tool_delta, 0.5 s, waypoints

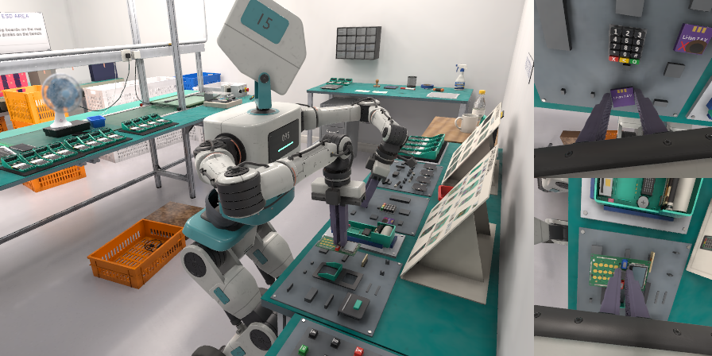R 181 539 849, 8 100 -5, 85 -9 -51, 8. L 327 584 1173, -26 95 16, -27 8 -96, 42. Base. Camera 1361, -1 39 92, 100 3 0

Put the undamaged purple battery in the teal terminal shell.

R500500500500500500497 L496500488500500500492 B500500500
